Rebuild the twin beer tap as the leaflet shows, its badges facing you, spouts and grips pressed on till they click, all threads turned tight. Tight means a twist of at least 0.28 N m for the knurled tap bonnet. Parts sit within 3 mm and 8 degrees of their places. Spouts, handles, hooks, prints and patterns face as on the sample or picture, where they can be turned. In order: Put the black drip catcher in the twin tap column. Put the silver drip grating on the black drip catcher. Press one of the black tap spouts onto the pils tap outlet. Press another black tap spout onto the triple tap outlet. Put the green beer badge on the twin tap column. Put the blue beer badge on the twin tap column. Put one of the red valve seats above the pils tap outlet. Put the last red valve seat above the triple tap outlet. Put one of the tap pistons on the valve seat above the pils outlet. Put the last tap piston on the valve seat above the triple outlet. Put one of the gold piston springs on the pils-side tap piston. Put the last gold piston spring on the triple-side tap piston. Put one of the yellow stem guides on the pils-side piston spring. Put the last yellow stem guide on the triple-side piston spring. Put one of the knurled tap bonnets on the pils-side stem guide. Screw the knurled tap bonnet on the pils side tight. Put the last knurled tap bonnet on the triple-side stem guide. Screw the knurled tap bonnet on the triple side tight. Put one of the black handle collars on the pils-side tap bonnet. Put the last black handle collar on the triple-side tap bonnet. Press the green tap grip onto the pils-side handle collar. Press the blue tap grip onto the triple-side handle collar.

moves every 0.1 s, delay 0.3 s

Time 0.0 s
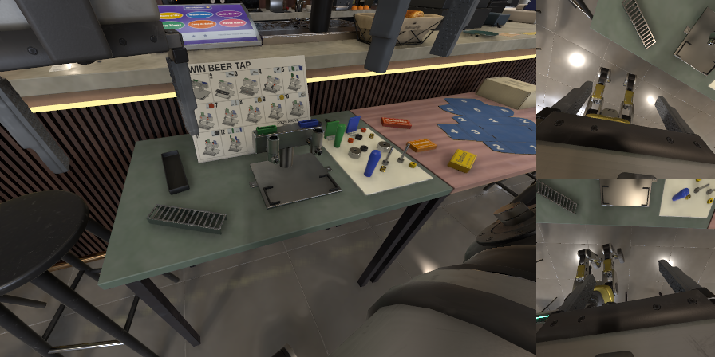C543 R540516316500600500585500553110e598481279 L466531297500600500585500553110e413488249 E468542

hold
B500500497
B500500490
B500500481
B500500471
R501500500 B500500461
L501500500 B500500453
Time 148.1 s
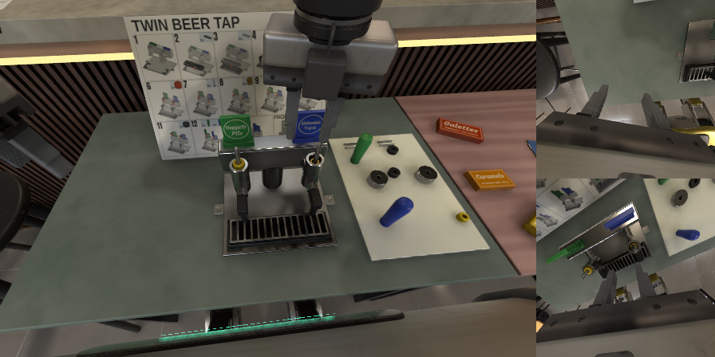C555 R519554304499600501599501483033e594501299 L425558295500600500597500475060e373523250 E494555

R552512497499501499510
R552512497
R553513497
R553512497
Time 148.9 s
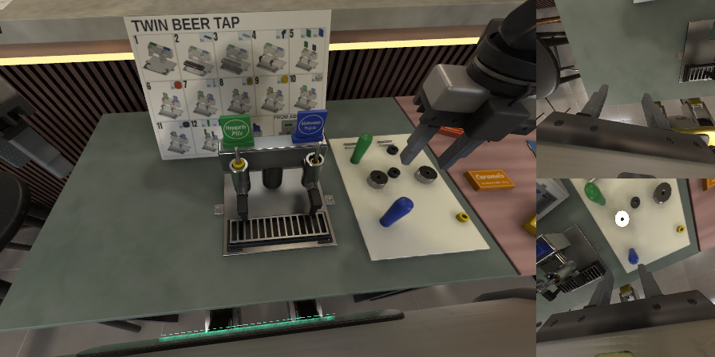C555 R564564301500600500599500483043e627522262 L425557295500600500597500475060e373523250 E494555

R550519497e502518458
R546527498e500515464
R539535499e499512469
R530543499e498508478
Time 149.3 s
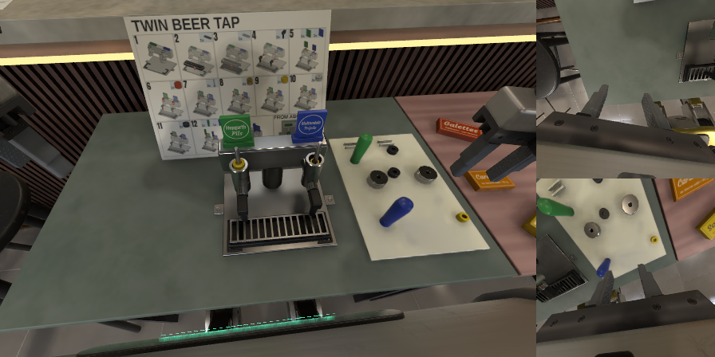C555 R587570300500600500598500483043e630530241 L425557295500600500597500475060e373523250 E494555

R520546499e499503485
R512545499
R506537500
R502524501
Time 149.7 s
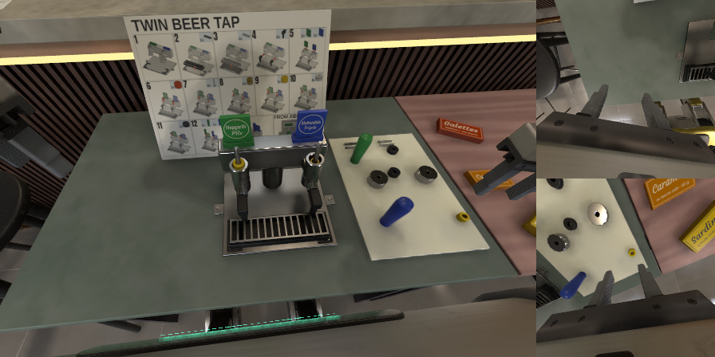C555 R602586299500600499598500483043e629534232 L425557296500600500597500475060e373523250 E494555

R499513500
R499505500
hold
hold
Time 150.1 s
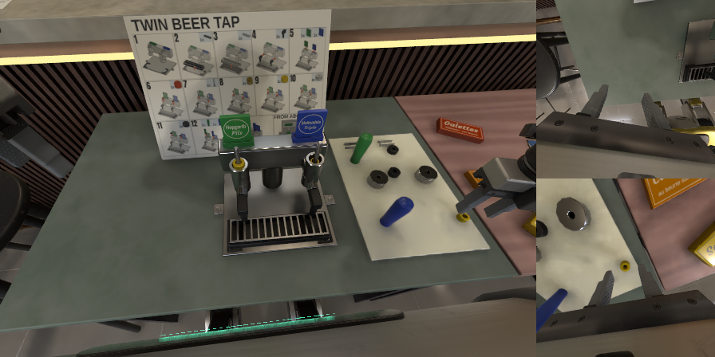C555 R604600298500600499598500483043e629533232 L425557295500600500597500475060e373523250 E494555

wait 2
R500504500
R500508500
R500511500
R500510500
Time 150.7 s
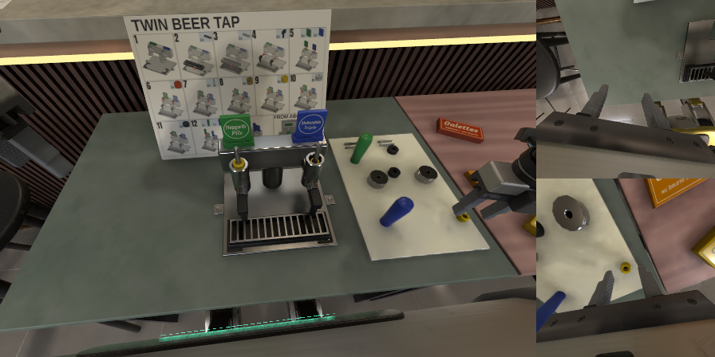C555 R604601299500600500598500483043e629532233 L425557295500600500597500475060e373523250 E494555

R500506500
hold
hold
R500500500500499500474
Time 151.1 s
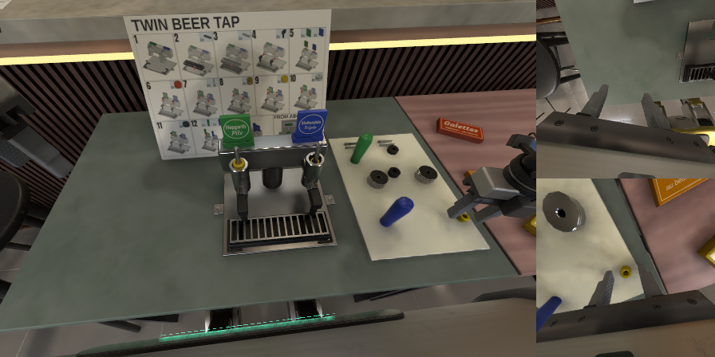C555 R604605299500600500598500483043e629532234 L425557295500600500597500475060e373523250 E494555

hold
hold
hold
R500499500
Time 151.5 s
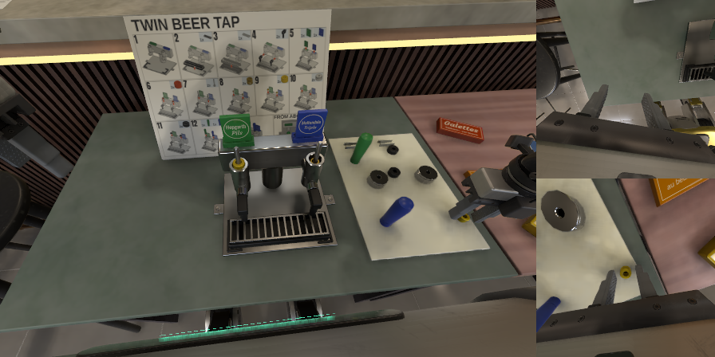C555 R604605298500600500599500483019e629532234 L425557295500600500597500475060e373523250 E494555

R500494500
R498487500
R490478501
R480471503e500504506
R468470504
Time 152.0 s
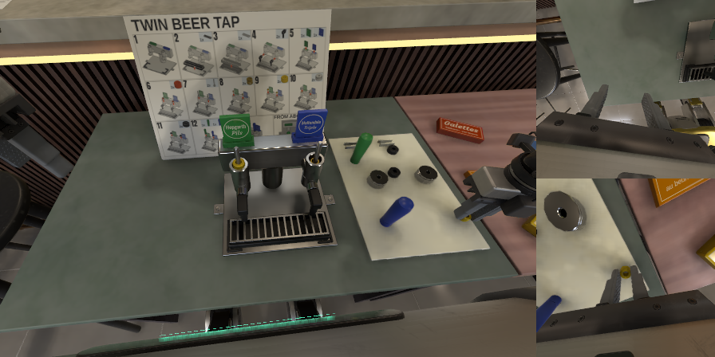C555 R604602299500600500599500484019e629532233 L425557295500600500597500475060e373523250 E494555

R459473505
R454475506
R453475506
R453475506
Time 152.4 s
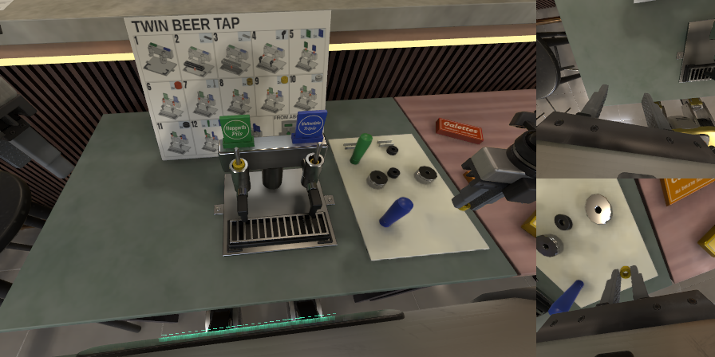C555 R591591300501600500599499483019e630532239 L425558296500600500597500475060e373523250 E494555

R453475506
R453475506
R453475506
R454475506e477475546
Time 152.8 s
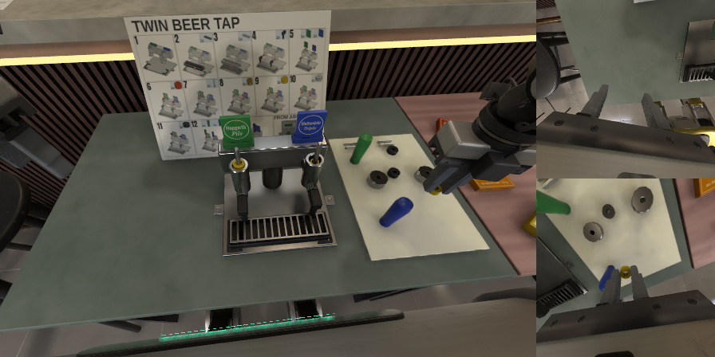C555 R571580303501600500599499484019e628525259 L425558295500600500597500475060e373523250 E494555

R454475506e472473544
R454475506e470473540
R453475506e466474537
R453475506e463474533
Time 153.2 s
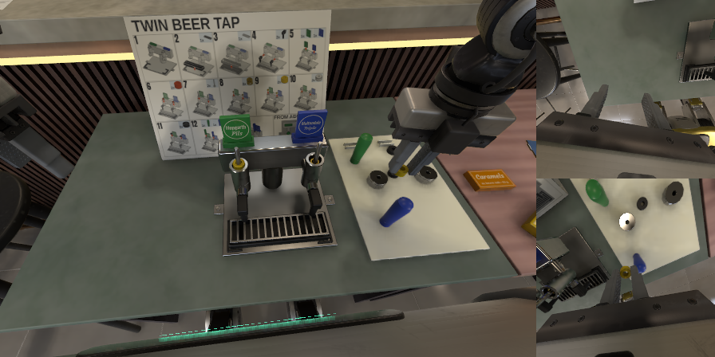C555 R551569305501600500599499483019e618514279 L425557295500600500597500475060e373523250 E494555

R454475506
R458478506
R463483505
R476495503
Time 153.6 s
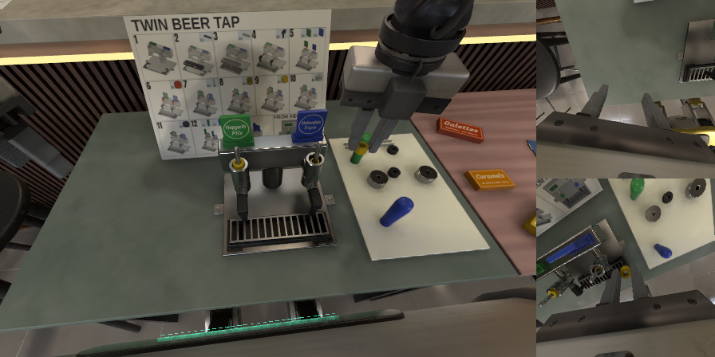C555 R531558308501600500599499483019e602503294 L425557295500600500597500475060e373523250 E494555

R489506501
hold
R500503500
hold
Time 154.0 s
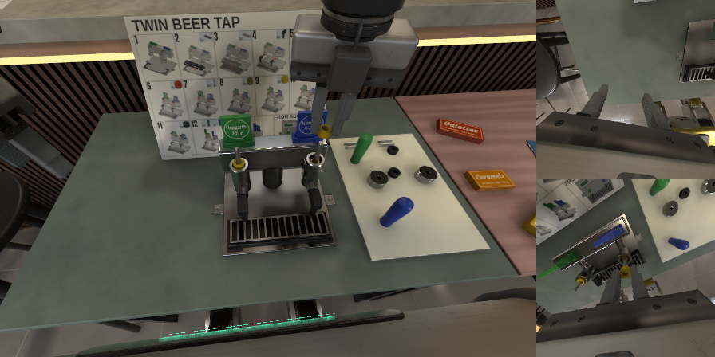C555 R521555309501600500599499483019e592500300 L425557296500600500597500475060e373523250 E494555

hold
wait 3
R500503500500500500494
R501507500
R501509500
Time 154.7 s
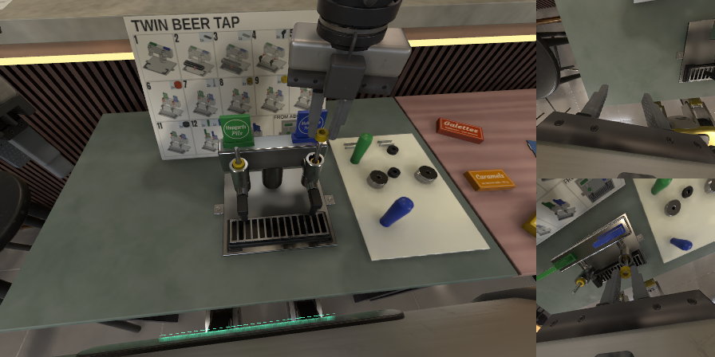C555 R520556309500600500599500483019e592500300 L425557295500600500597500475060e373523250 E494555

R500511500
R500516500
R500520500
R500520500e500505502
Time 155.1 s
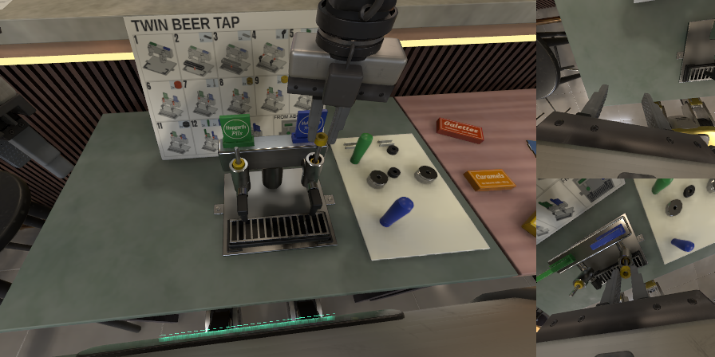C555 R521559309500600500599500483018e592502300 L425557295500600500597500475060e373523250 E494555

R500517500
R500512500
R500508500
R500504500
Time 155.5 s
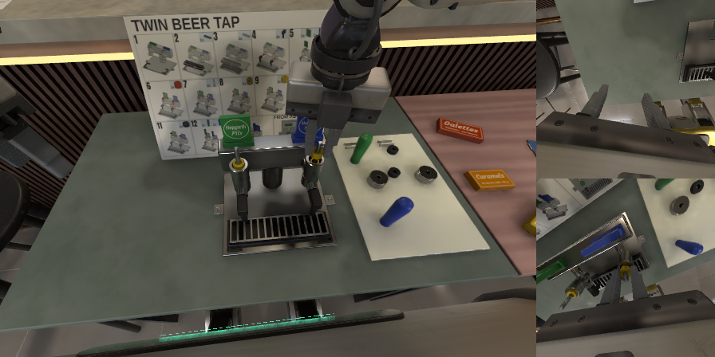C555 R521567309500600500599500483018e592505302 L425557295500600500597500475060e373523250 E494555

hold
hold
R500500500500500500515
hold
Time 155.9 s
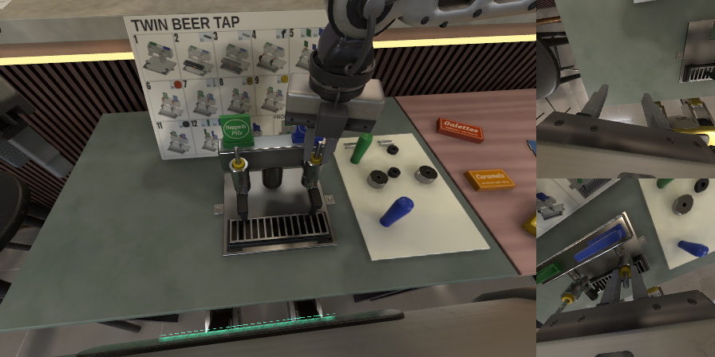C555 R521569309500600500599500483018e592506302 L425557295500600500597500475060e373523250 E494555

hold
hold
R500497500
R500491500
R502481500
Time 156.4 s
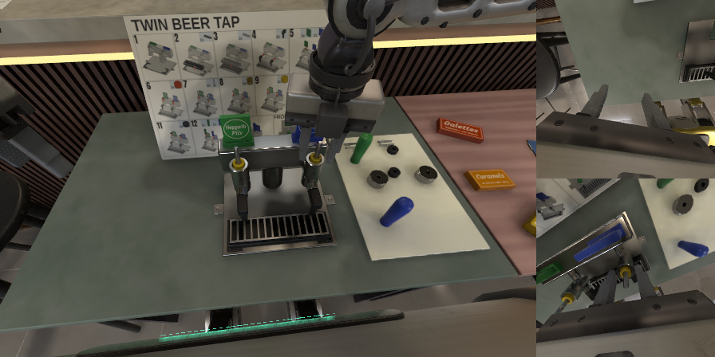C555 R521569309500600500599500483033e592506302 L425557295500600500597500475060e373523250 E494555

R504469501
R514467504
R529475507
R541491509e534506477
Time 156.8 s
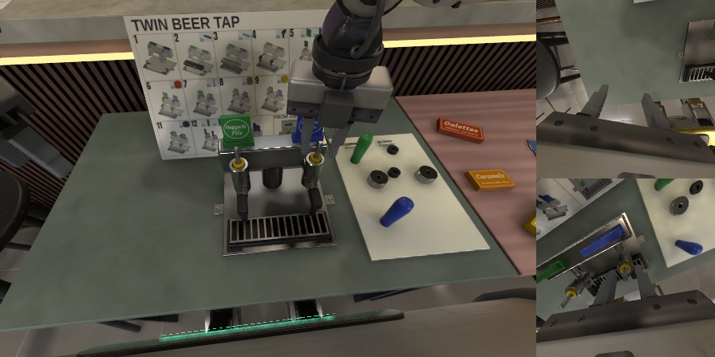C555 R521562309500600500599500483033e593503300 L425557295500600500597500475060e373523250 E494555

R545510509e536514475
R545523510
R544528510
R544528510500500500532
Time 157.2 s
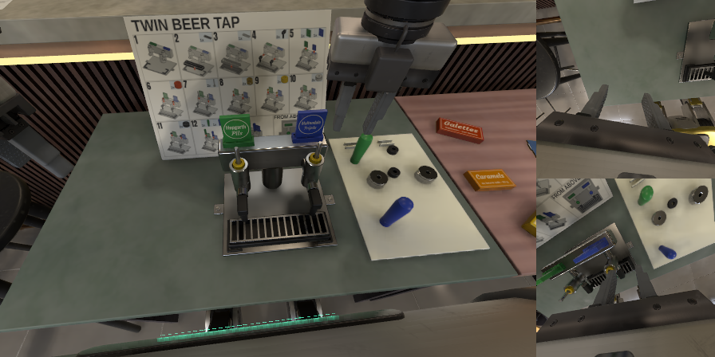C555 R537557313500600500599500483033e605505291 L425557296500600500597500475060e373523250 E494555

R544528509
R543528510
R543528510
R544528510
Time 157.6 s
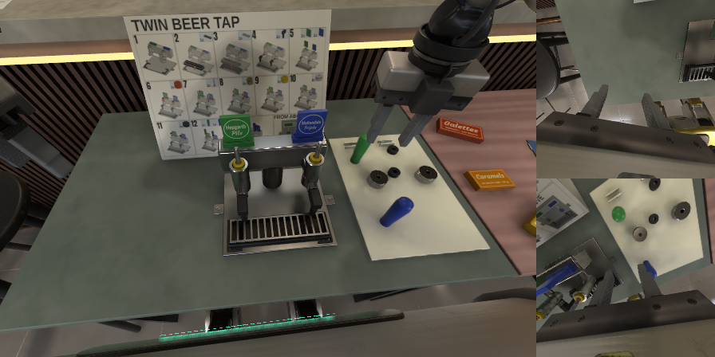C555 R556569317499600499599501483065e618516280 L425557295500600500597500475060e373523250 E494555

R544528510
R543528510
R543528510
R541527509
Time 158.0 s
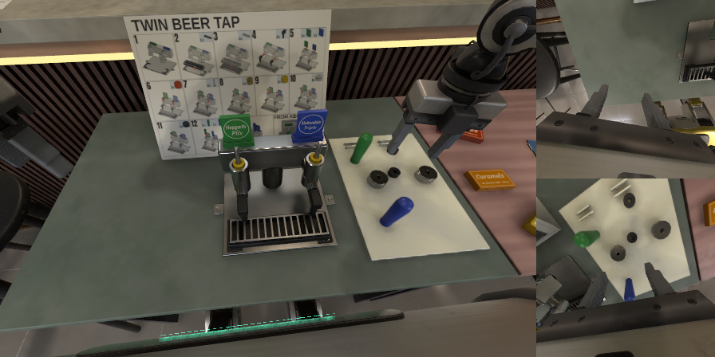C555 R574581321499600499599500483065e624523269 L425557295500600500597500475060e373523250 E494555

R536526508
R525523505
R513518503
R504511501e500499501
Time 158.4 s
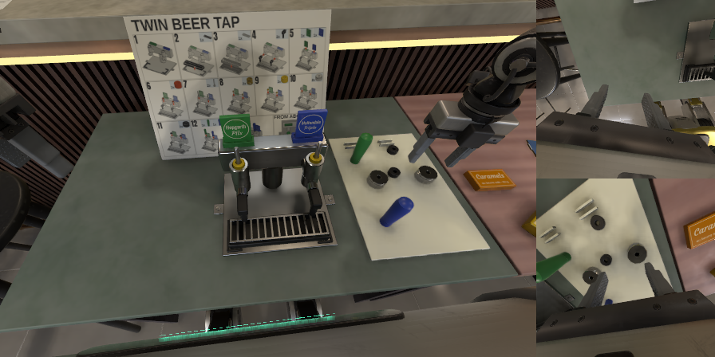C555 R591593325500600499599500484065e626526263 L425557295500600500597500475060e373523250 E494555

Re500498501
R499501500
hold
hold
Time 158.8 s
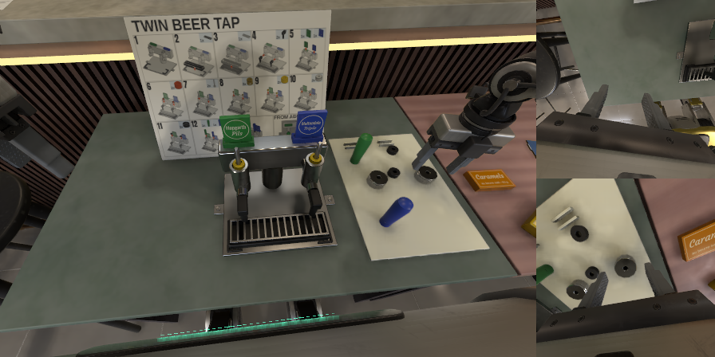C555 R595599326500600500599500483065e626527263 L425558296500600500597500475060e373523250 E494555

hold
R500503500
R500506500
R500511499
R500513499
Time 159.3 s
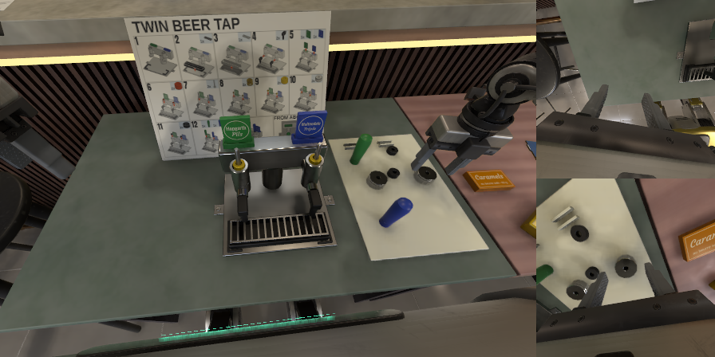C555 R595599326500600500599500483065e626527263 L425558295500600500597500475060e373523250 E494555

R500512499
R500508500
R500504500
hold
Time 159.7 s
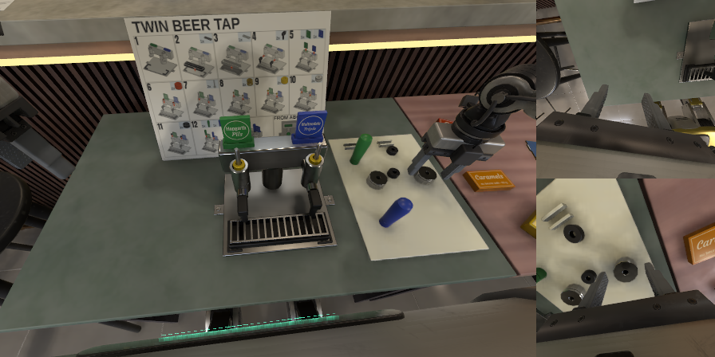C555 R595604325500600500599500483065e626528264 L425558295500600500597500475060e373523250 E494555

hold
R500500501501500500473
hold
hold
hold
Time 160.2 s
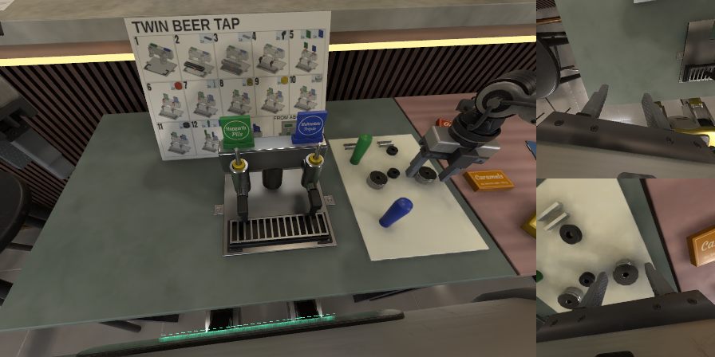C555 R595605325500600500599500483065e626528264 L425558295500600500597500475060e373523250 E494555

R500497499
R500491499500500500496
R499479500
R497466500
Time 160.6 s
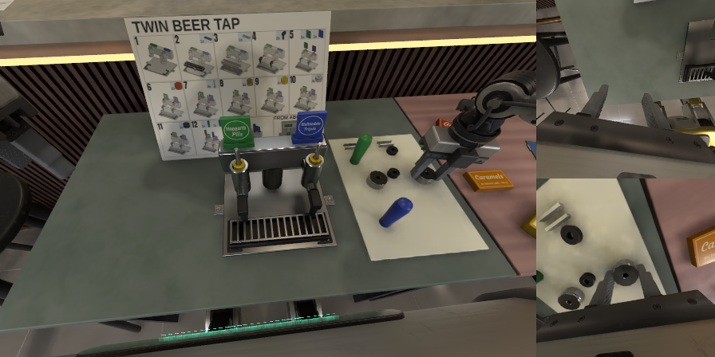C555 R595605325500600500599500483041e626528264 L425558295500600500597500475060e373523250 E494555

R493456499499501500500
R486451497
R478452496500502500500
R470455495500502500500e495488510
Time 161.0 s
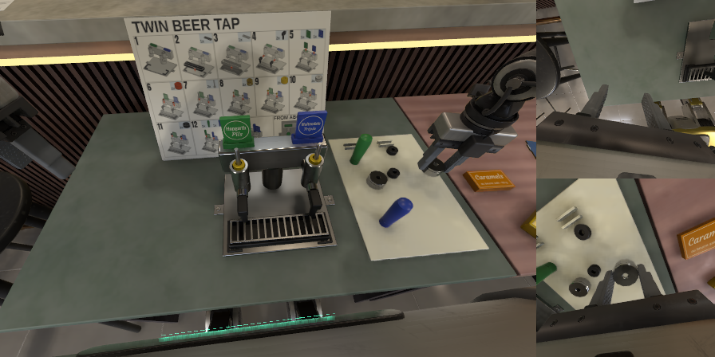C555 R593592325500600500599500483041e627527262 L425558295500600500597500475060e373523250 E494555

R463462493500503500500e493484516
R457469492500503500500e491483520
R452476491499503500500e487486527
R449481491499503500500e484484530
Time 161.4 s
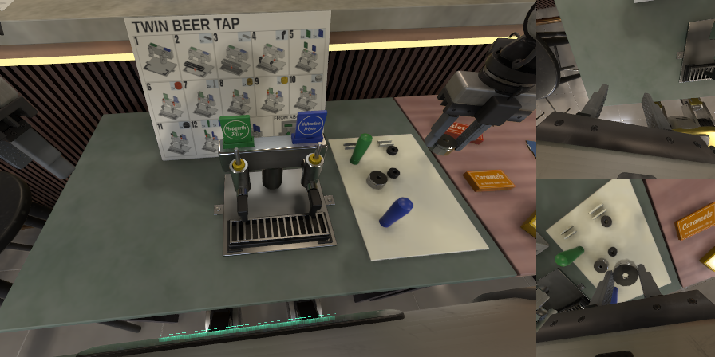C555 R581573323500600501598500480041e625522266 L425558295500600500597500475060e373523250 E494555

R448484491500504500500
R448485491500504501500
R448485491500504501500
R448485491500504501500e469478530
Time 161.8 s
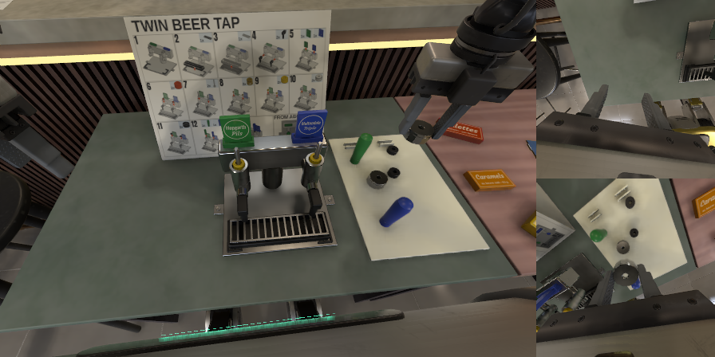C555 R560564319501600500597499475041e619515278 L425558296500600500597500475060e373523250 E494555

R448485491500504500500
R448485491500504500500
R448485491500503501500
R448485491500503501500e457479521
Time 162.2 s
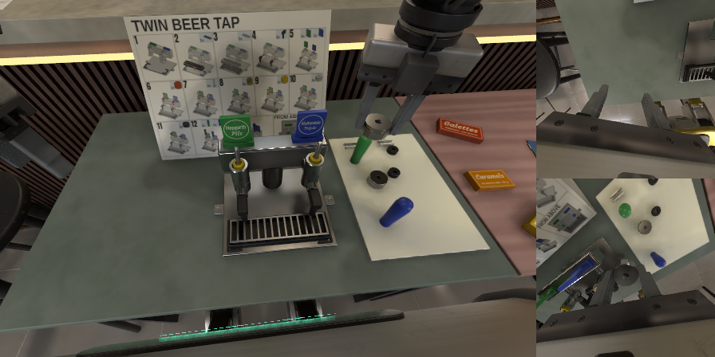C555 R538557315501600500595499469041e605505291 L425557295500600500597500475060e373523250 E494555

R448485491500504501500e454479518
R448485490500504500500e453480514
R448486490500504501500
R448487491500503501500
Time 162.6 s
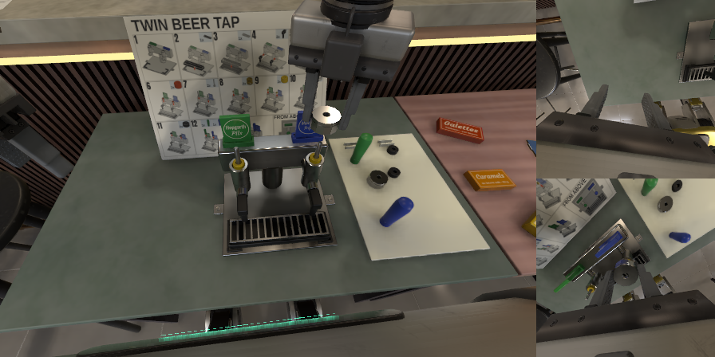C555 R516551311500600500593500464041e587497301 L425557296500600500597500475060e373523250 E494555

R454498492500503500500
R465515494500502500500
R478525496500502501500
R491522499
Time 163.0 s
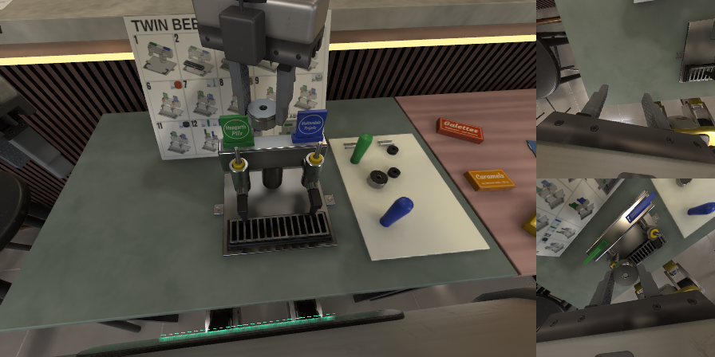C555 R494547307501600500591499459041e566492305 L425557295500600500597500475060e373523250 E494555

R499513500
R501505500
hold
hold
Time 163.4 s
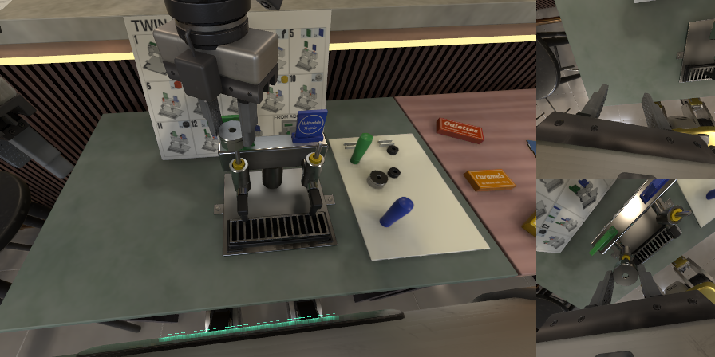C555 R488555306500600500591500458041e560495308 L425557295500600500597500475060e373523250 E494555

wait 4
R500503500500500500492
R500507499
R500509499e498500500
R500510500
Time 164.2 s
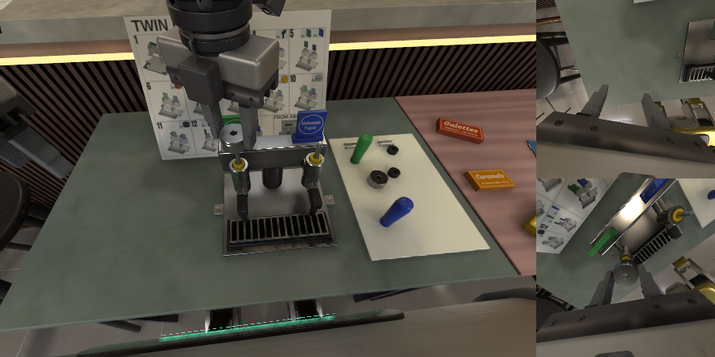C555 R488556306500600500591500458041e560495308 L425557295500600500597500475060e373523250 E494555

R500515500
R500520500
R500520500
R500517500
